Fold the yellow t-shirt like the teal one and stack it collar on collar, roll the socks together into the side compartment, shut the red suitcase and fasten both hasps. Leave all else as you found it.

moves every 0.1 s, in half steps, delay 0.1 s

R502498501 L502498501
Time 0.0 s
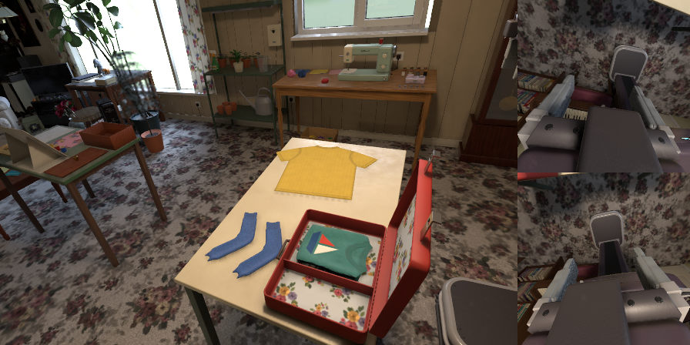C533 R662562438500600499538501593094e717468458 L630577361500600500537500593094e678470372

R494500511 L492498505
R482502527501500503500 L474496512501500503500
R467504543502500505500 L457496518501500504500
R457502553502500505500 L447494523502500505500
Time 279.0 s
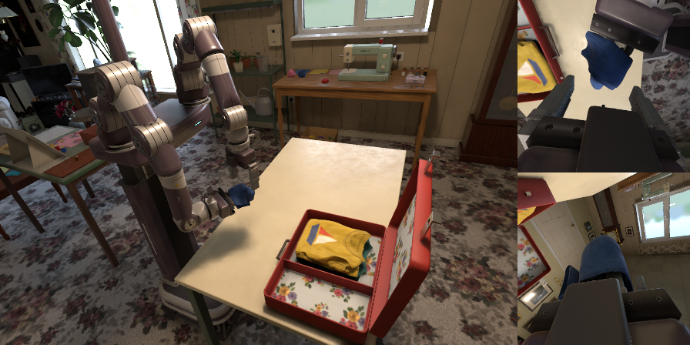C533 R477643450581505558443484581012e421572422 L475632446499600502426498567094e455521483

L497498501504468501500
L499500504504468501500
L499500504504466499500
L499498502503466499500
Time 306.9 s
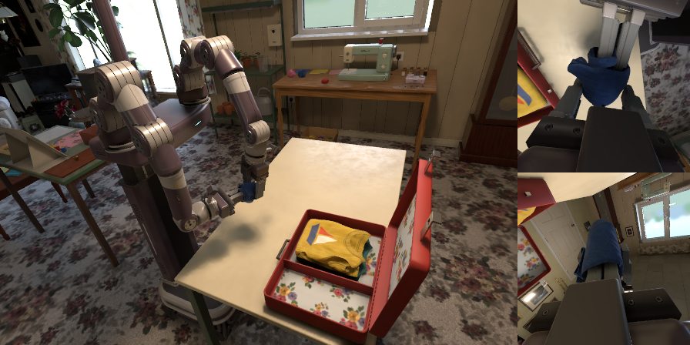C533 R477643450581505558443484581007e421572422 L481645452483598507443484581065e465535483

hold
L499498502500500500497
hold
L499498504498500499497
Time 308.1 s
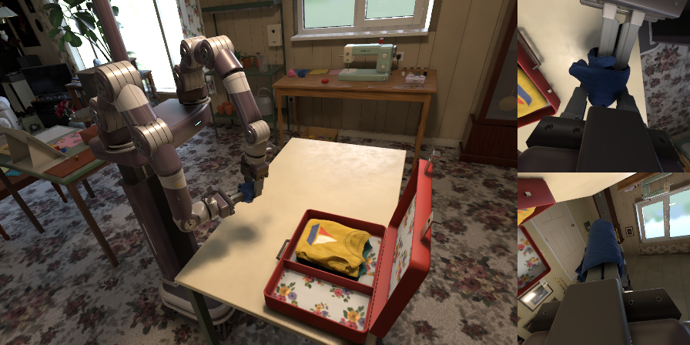C533 R477643450581505558443484581007e421572422 L481645452483598507443484581047e465535483

hold
L497500503500500500497
hold
L498498506498500499497
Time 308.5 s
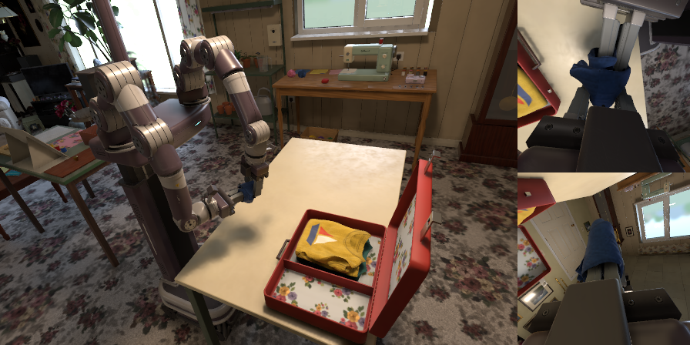C533 R476643450581505558443484581007e421572422 L480646452483598507443484581042e465535483

L498498506
L496498505500500500497
hold
L497498503500500500497
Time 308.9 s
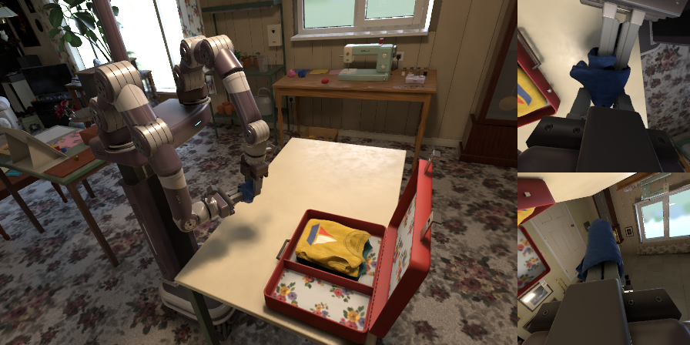C533 R476643450581505558443484581007e421572422 L480645452483598507443485581037e465534483

hold
L497498503499502502497
hold
L497498503500500500497
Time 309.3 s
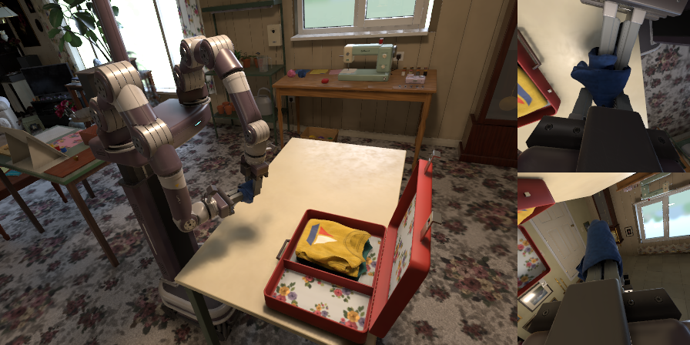C533 R476643450581505558443484580007e421572422 L480645452483598507444485581033e465535483

hold
L496498505502500501497
hold
L495498502499502502497
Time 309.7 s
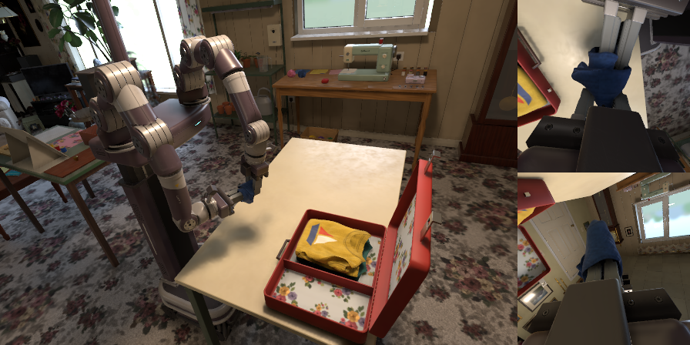C533 R476643450581505558443484581007e421572422 L481645452483598507443484581029e465535483

hold
L495498502500500500497
L495498502500500500500
L495498502499502502497
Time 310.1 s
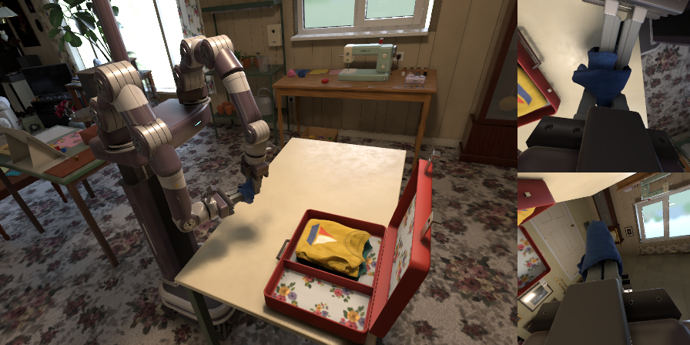C533 R476643450581505558443484581007e421572422 L481645452484598507443485581025e465534483

hold
L497498503500500500497
L495498502500500500500
L495498502499500502497
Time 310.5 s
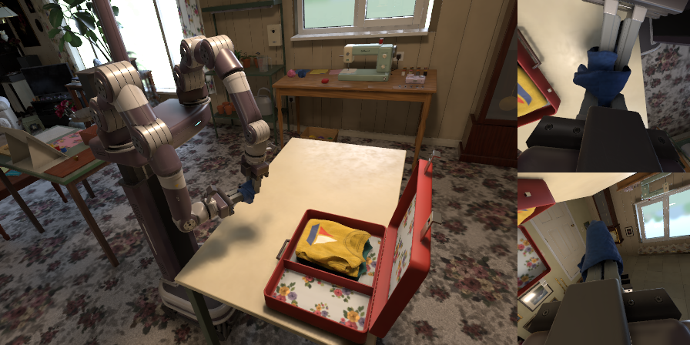C533 R476643450581505558443484581007e421572422 L481645452484598507443485581021e465534483

hold
L495498502500502500497
hold
L495498502500500500497
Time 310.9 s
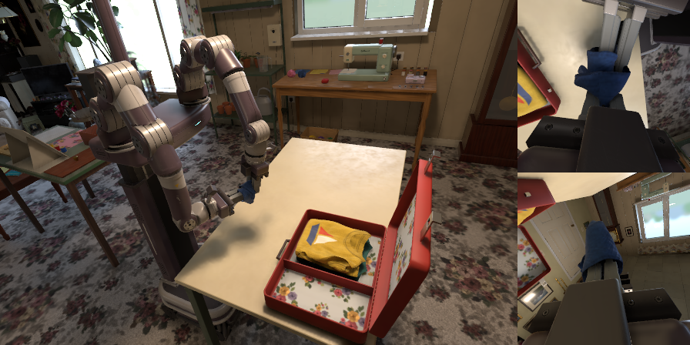C533 R476643450581505558443484581007e421572422 L481645452484598507443485581017e465534483

hold
L495498502501502503497
hold
hold
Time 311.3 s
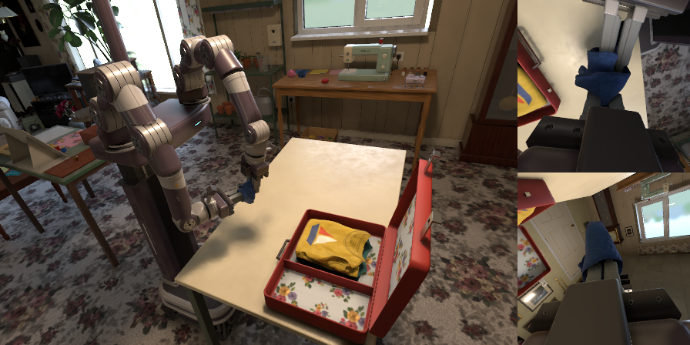C533 R476643450581505558443484581007e421572422 L481645452483598507443484581014e465535483

hold
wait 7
R504498501498500499505
hold
hold
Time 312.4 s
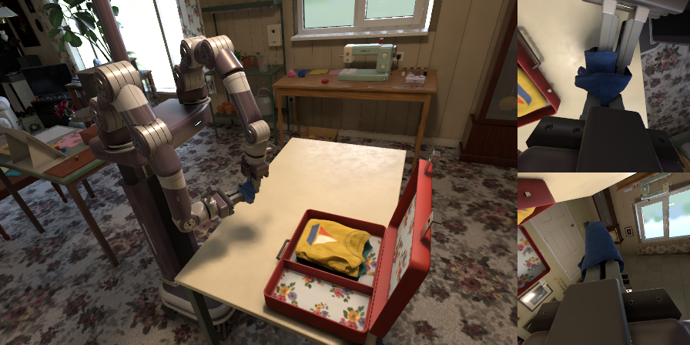C533 R476643450581505558443484581011e421572422 L481645452483598507443484581014e465535483

hold
L496498505
L495496507
L497498508
L498498506
L500498506
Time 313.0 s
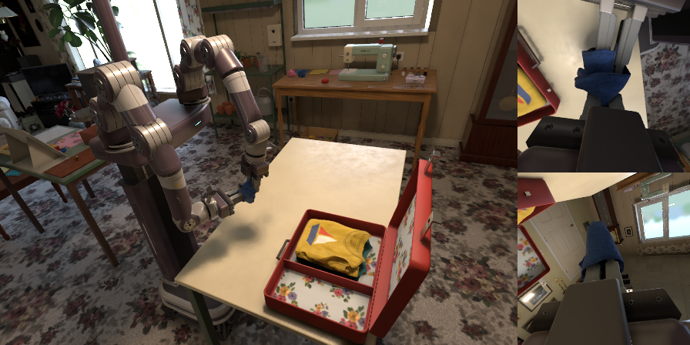C533 R476643450581505558443484581012e421572422 L481645453483598507443484581014e465534483

L502498507
L502498507
R501500503 L504498506
L504498506500500500497
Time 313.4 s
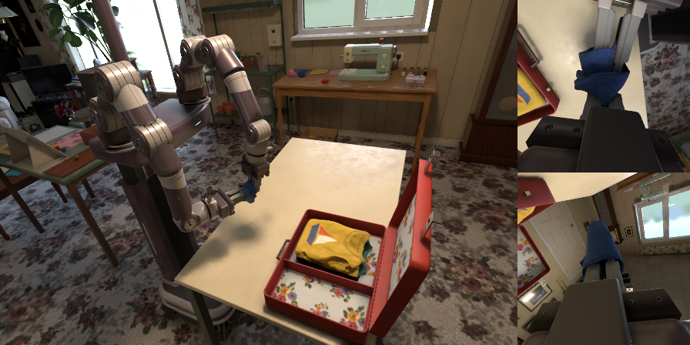C533 R476643450581505558443485581012e421572422 L481645454483598507444484581014e466534484

L506498506
L506498506
L504498506
hold
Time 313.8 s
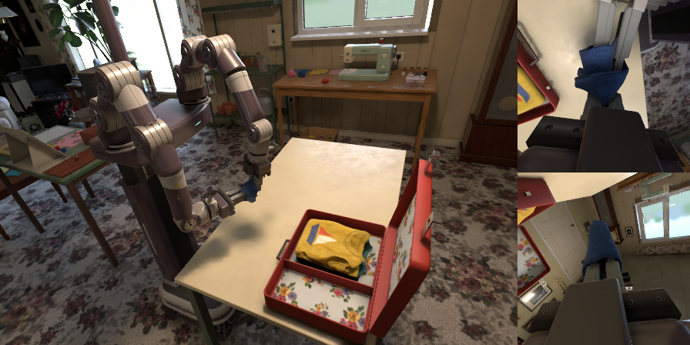C533 R477643450581505558443484581012e421572422 L483645455483598507444484581013e467534484

hold
hold
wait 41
L505500504
L511500506498500499500
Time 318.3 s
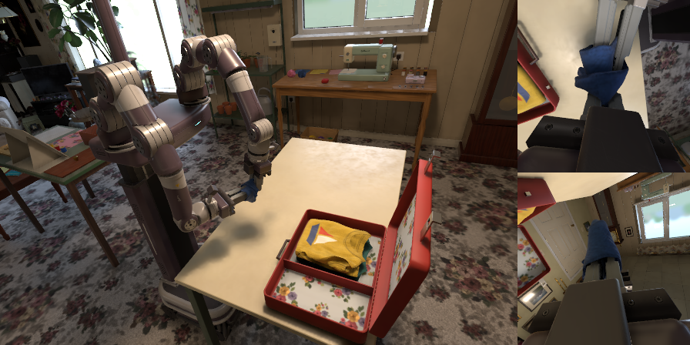C533 R477643450581505558443484581012e421572422 L483645455483598507444484581013e467535484

L512500509
L509498510
L507498509
L508498507
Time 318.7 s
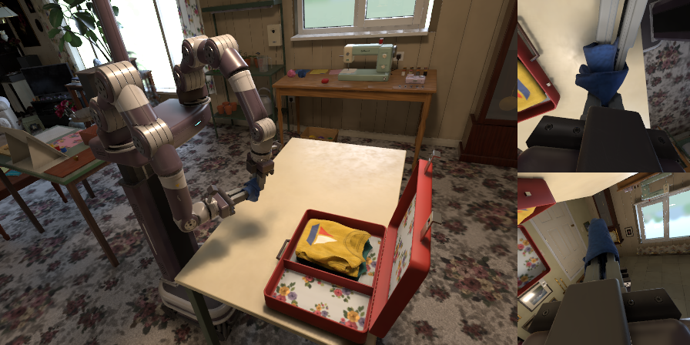C533 R477643450581505558443484581012e421572422 L486646456483598507444485581013e468535485

L508500507
L509500510
L509498510
L509498510
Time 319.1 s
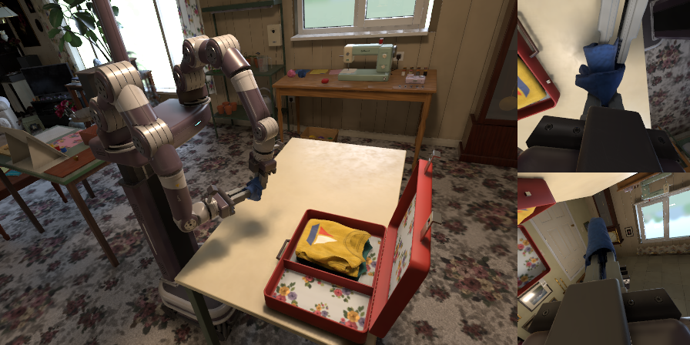C533 R477643450581505558443484581012e421572422 L488646458483598507444485581013e470535486

L508498507
L507500509
L509500510
L511500510
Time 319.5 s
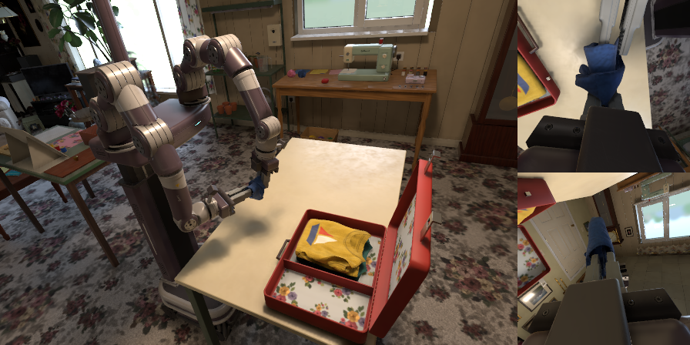C533 R477643450581505558443484581012e421572422 L490646459483598507443485581013e471535487

L511498510
L509498510
L510498512
L510500512
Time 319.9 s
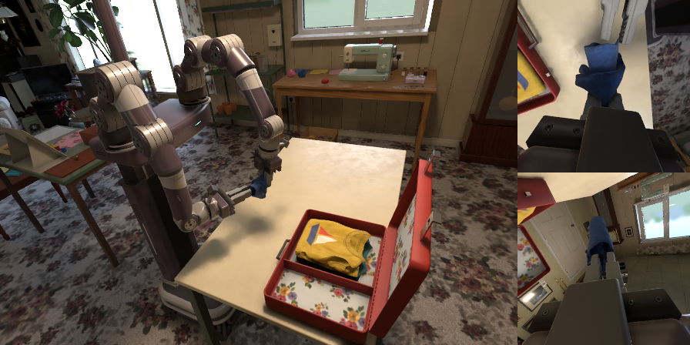C533 R477643450581505558443484581012e421572422 L492646461483598507444485581013e472535488

L513500511
L511500510
L507498509
hold
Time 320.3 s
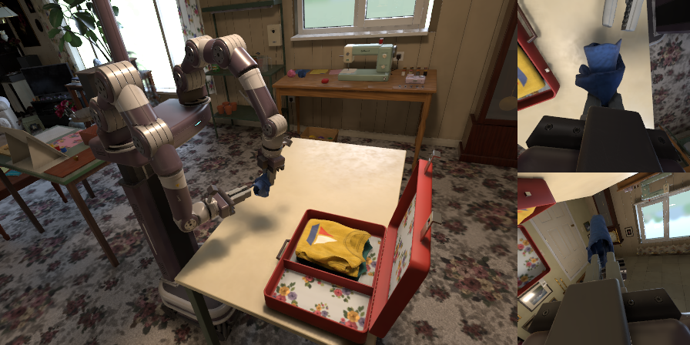C533 R477643450581505558443484581012e421572422 L495646463483598507443485581013e474536489

L499498502
hold
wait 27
R496496494508506507538 L497498501500494500500
R494496487518510515500 L497498501499488502500
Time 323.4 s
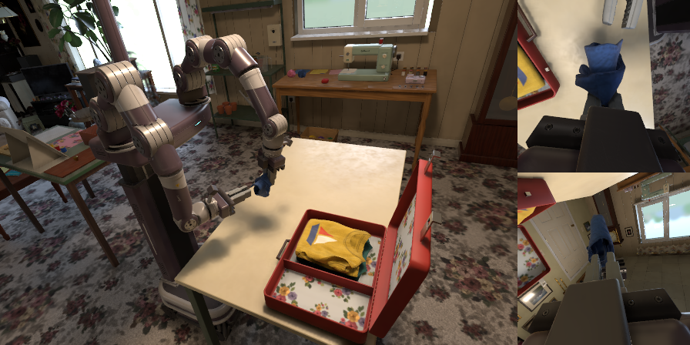C533 R477643450581505558443484581012e421572422 L495646463483598507443485581013e474536489

R492496482521512518500 L497498501501484503500
R492498482521512518500 L499498502502484501500
R492496482524514517500 L499498502500484500500
R492496482524514517500 L497498501500484500500
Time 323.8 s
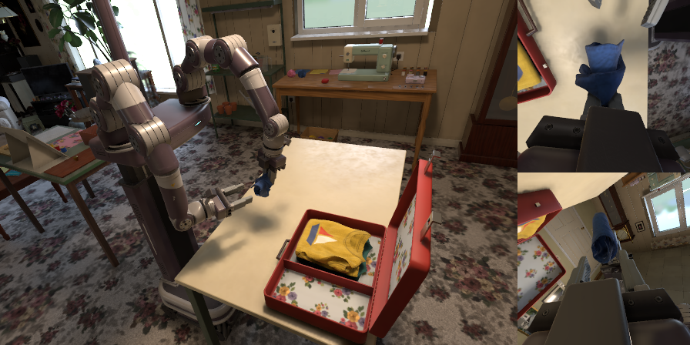C533 R475643446585508552454464581050e420570420 L495646462481598505435483574013e475536490

R490496480524512517500 L497498501502482501500
R489494477524514517500 L497498501501482503500
R489494477525514518500 L499498502501482503500
R489494477526514516500 L499498502500480500500
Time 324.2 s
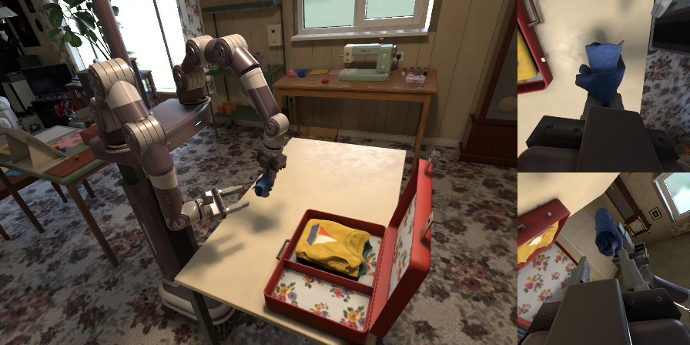C533 R473642441589510544468445577050e418567417 L494646462480598504426482565013e475536490

R489496477526514516500 L498498499500478500500
R488494474526516516500 L496498499501478503500
R488492474526516516500 L496498499501478503500
R487492472527516514500 L495498496502478501500
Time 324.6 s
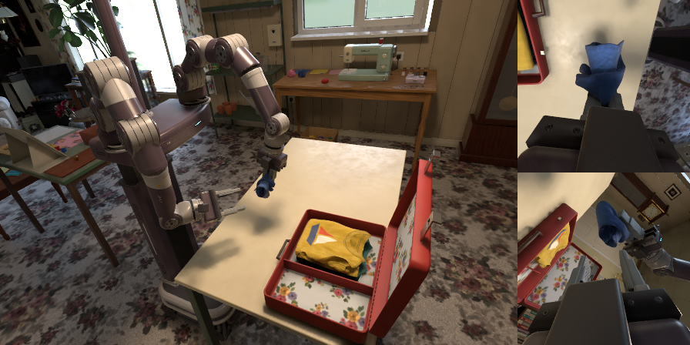C533 R471641436592513538481430569050e416565415 L494646462479598501418481554013e475536491

R487492472529516513500 L492498493502478501500
R487492472529516513500 L489500490502478501500
R487492472529518513500 L488500487501476503500
R485492471529518513500 L486498484499474502500
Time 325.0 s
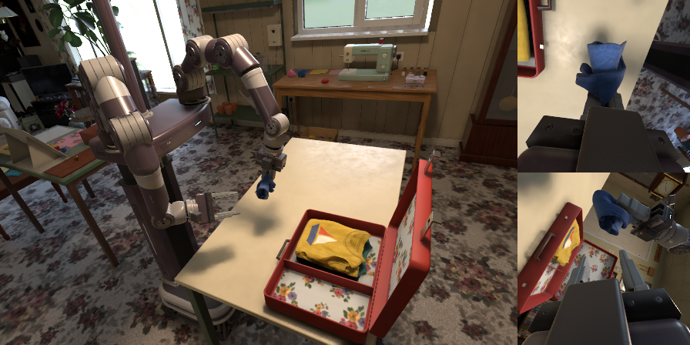C533 R469640430594515530496416554050e413563412 L493646460478597499411480540013e475536490

R486490469529518513500 L485498482499476502500
R486490469529518513500 L482498479502476501500
R486490469530518511500 L481500476502474501500
R484490469531518509500 L480500474501474503500
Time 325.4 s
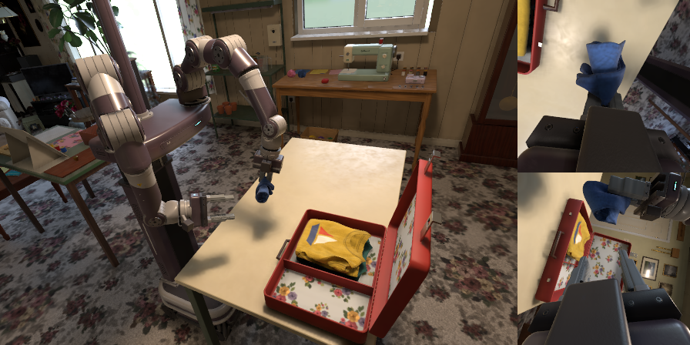C533 R466638422596519520513406531050e409558408 L489646455477597496405479521013e473536488

R484488469531518509500 L478500473501474503500
R484488469531520509500 L478498473501474503500
R484486469531520509500 L477498470499474502500
R484486469531520507500 L477500470500474500500
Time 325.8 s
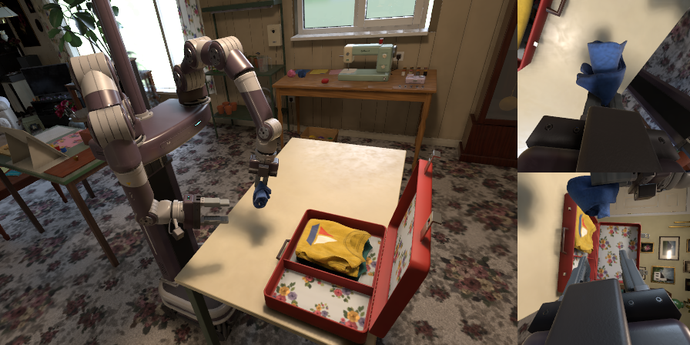C533 R462636415597522512522403507050e405554406 L485647449476597492403477503013e470537485

R484486467532520505500 L476500468502472501500
R483488466532520505500 L474500467501472503500
R483486466532520505500 L474498465499474502500
R483486466532522505500 L474498465499474502500
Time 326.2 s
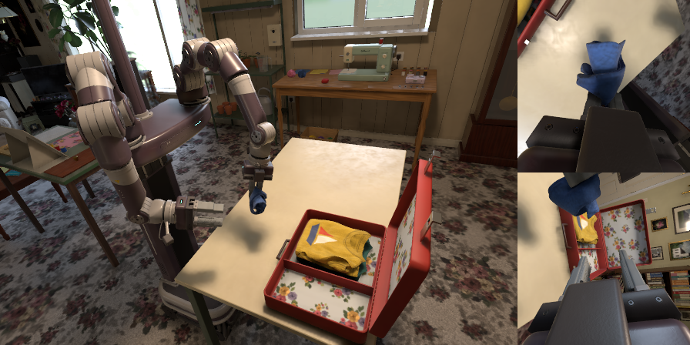C533 R459634408597525504525405480050e402550403 L480647441477597489404476483013e467537482

R484484469532522505500 L474498465501474503500
R484486469531522503500 L474500465501474503500
R484484469531522503500 L472500464502474501500
R484484469532522501500 L472500464500476500500
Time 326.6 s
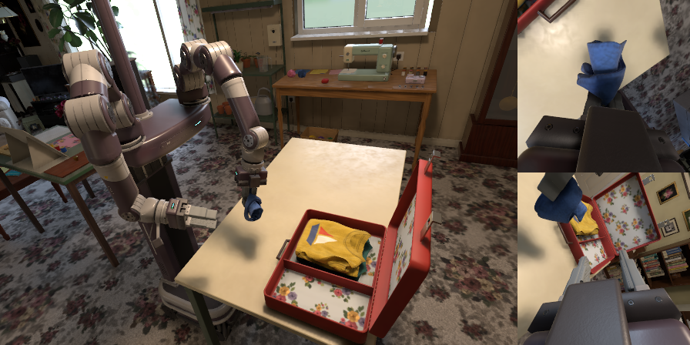C533 R456631400596528495523414455050e399545402 L475647433478597486410475465013e462539479

R484484469532522501500 L474498465500476500500
R484484469530522500500 L476498466499476502500
R484484469530522500500 L476500468501476503500
R483484470530522498500 L475500470501476503500
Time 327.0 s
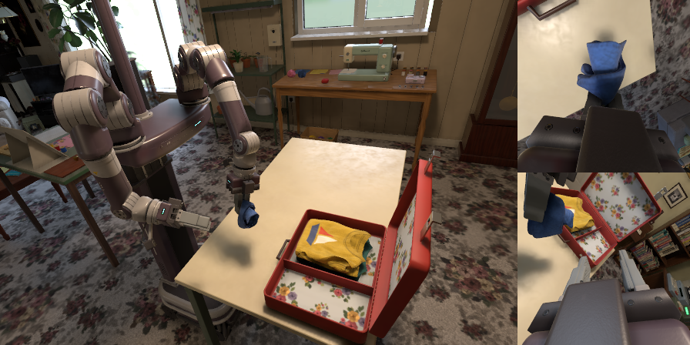C533 R452628393594531486515427433050e396541401 L470647425481597483417475450013e458540475

R483484470530522498500 L477498468499476502500
R484484473529522498500 L477498470499478502500
R485484471529522498500 L478500473500478500500
R484484473529522498500 L480498474500478500500
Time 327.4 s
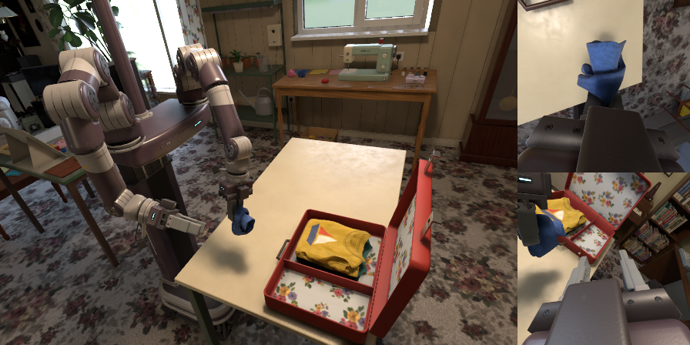C533 R449625386591534479502444417050e394536400 L465648419482597481427474436013e454542472

R486484474529522496500 L483498477501480503500
R485484476527522495500 L484498479501480503500
R485484476527522495500 L483500481500480500500
R487484476527522495500 L485500482500482500500
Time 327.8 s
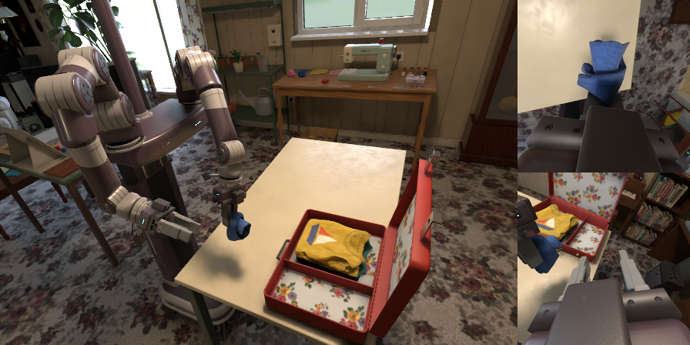C533 R446623381589537473489460409050e393533400 L462648414484597480437474427013e452543471

R487486478525522494500 L488498485499482502500
R487486478525522494500 L491498488499482502500
R488486481525522494500 L493498491500484500500
R488486481525522494500 L494498494500484500500
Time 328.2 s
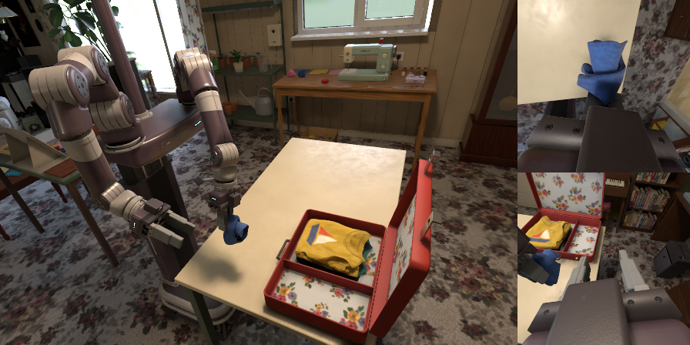C533 R444620376585540466473479406050e392529401 L459648410486597478447474419013e450544469

R489486483524522492500 L495498496500486500500
R489488483522522493500 L496498499502488501500
R493492491514514497500 L497498501500492500500
hold
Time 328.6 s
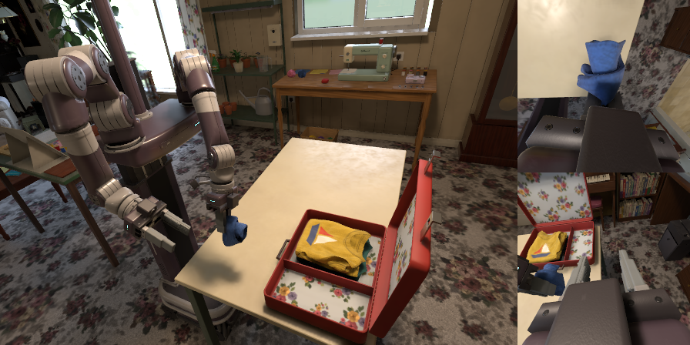C533 R441618371581542460456499410050e392524402 L458648408489597477457475414013e448544469

hold
hold
hold
hold
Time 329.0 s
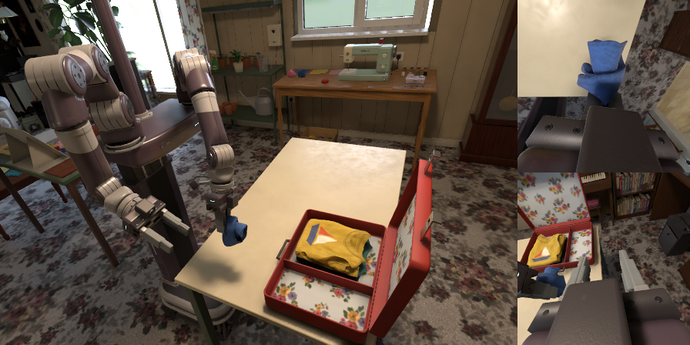C533 R441618371581543460455500411050e392524402 L458648408489597477457474413013e448544469

hold
hold
hold
hold
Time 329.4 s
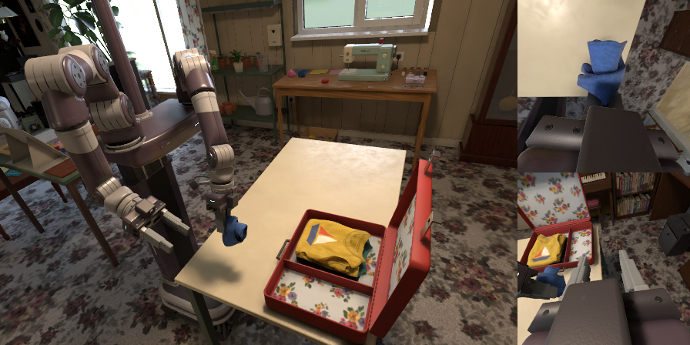C533 R441618371581543460455500411050e392524402 L458648408489597477457474413013e448544469

hold
hold
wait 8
B504500500
B513500500
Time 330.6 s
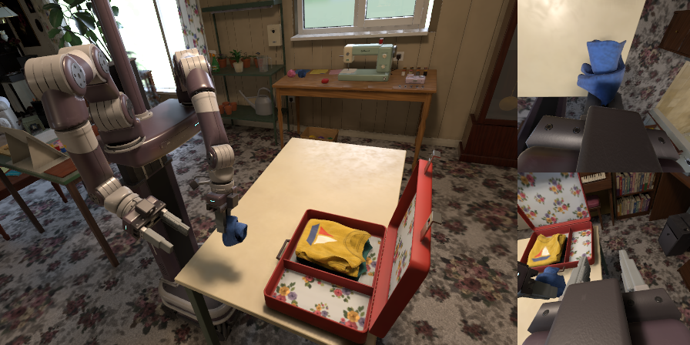C533 R441617371581543460455500411050e392524402 L458648408489597477457474413013e449544469

B526500500
R507502498500500500500 B539500499
L510502497501500503500 B550500499
B557500499
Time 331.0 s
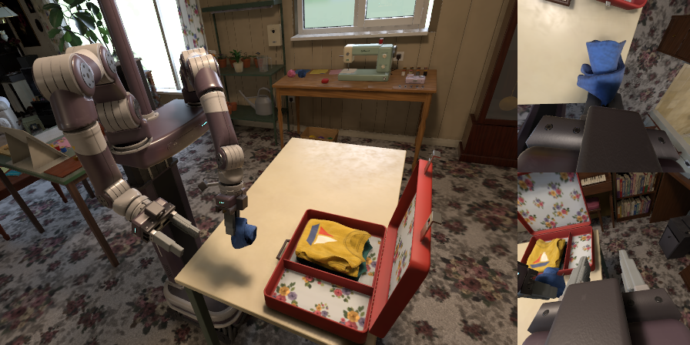C533 R454617364581542459455500411050e405525395 L471648402489597477457474413013e462545462

R504498501 B561500499
B560500499
B557500499
B551500499
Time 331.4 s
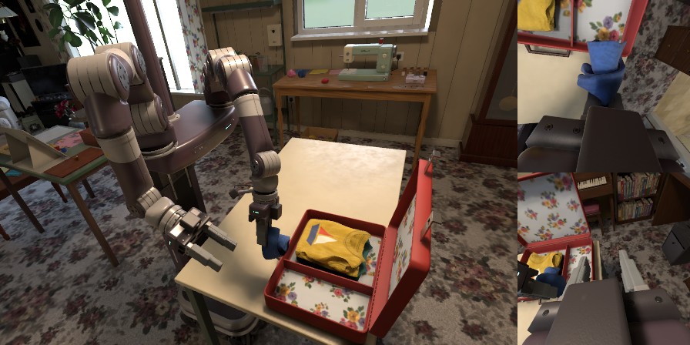C533 R477618353581543459455500411050e427524384 L494648390488597477457474414013e484544451

B542500500
B530500500
B516500500
hold
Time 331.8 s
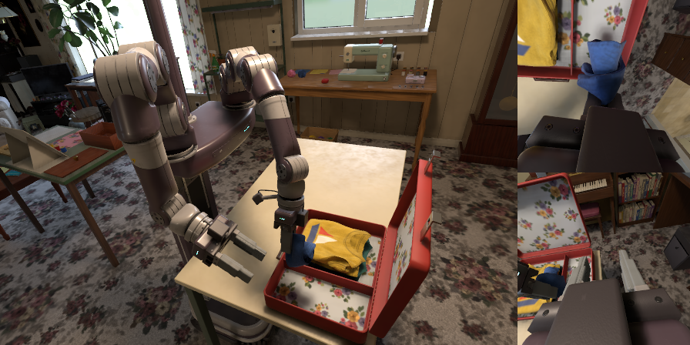C533 R489618346581543459455500411050e438524378 L506648384488597477457474414013e496544445

hold
hold
hold
L506502500
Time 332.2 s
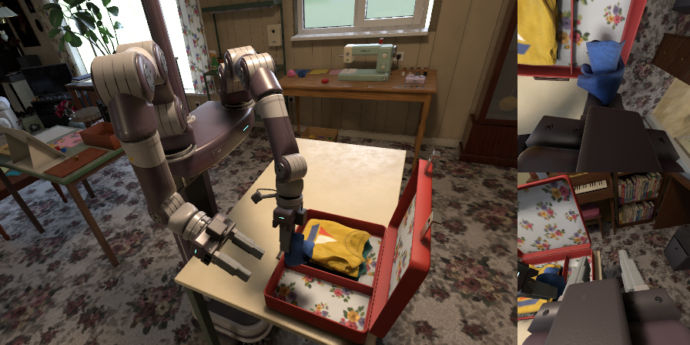C533 R488617347581542459455500411050e439524378 L505648384488597477457474414013e496544445

hold
hold
hold
hold
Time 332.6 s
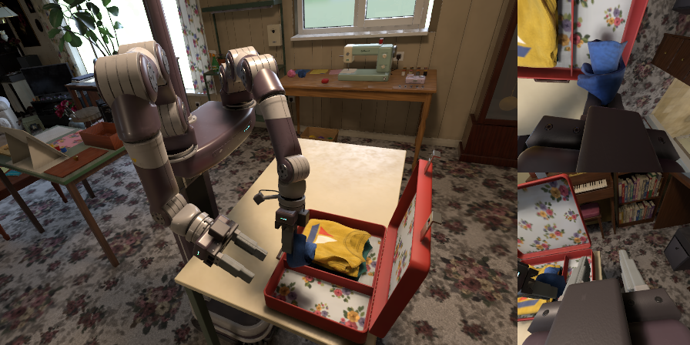C533 R488618347581543459455500411050e439525378 L506648384488597477457474414013e496544445

hold
hold
hold
hold
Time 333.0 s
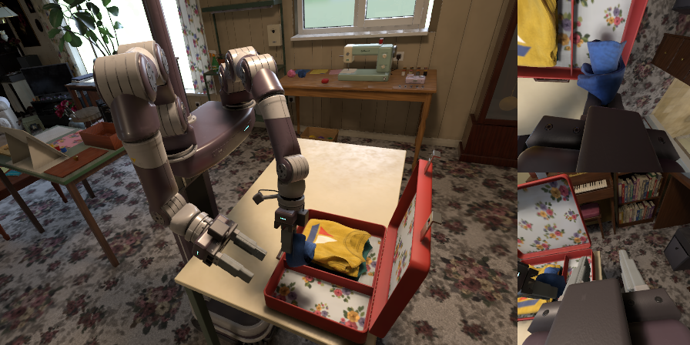C533 R488618347581543459455500411050e439525378 L506648384488597477457474414013e496544445

hold
hold
L501516492495500502500
L502536482487500506500
L503546475485500507500
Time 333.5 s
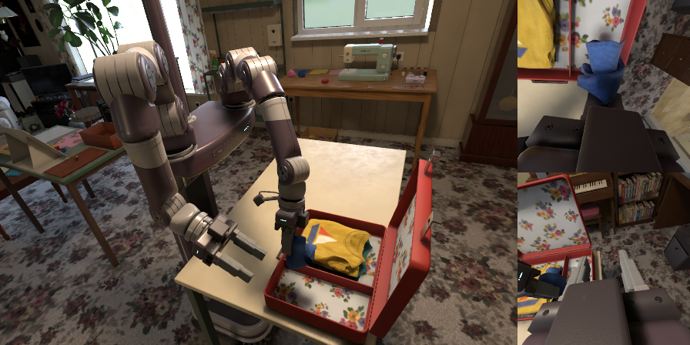C533 R488617347581543459455500411050e439524378 L506650383487596475457472414013e496546445

R501498503 L503544475485500507500
L501544475483500507500
L501544475483498507500
L503542475483498507500
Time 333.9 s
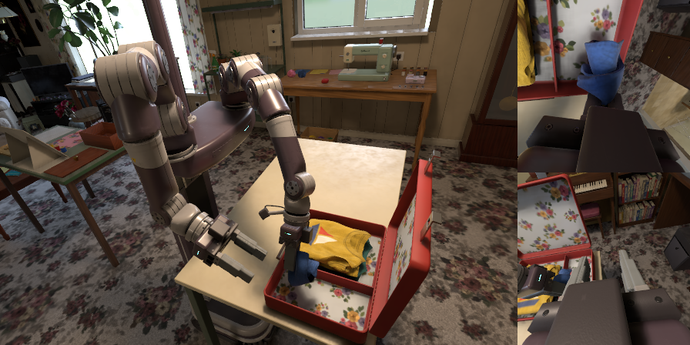C533 R488618347581543459455500411050e439524378 L506661376482591464459459418013e499560444

L503542475483500507500
L501542475483500507500
L500544477484500509500
L501542485485500507500
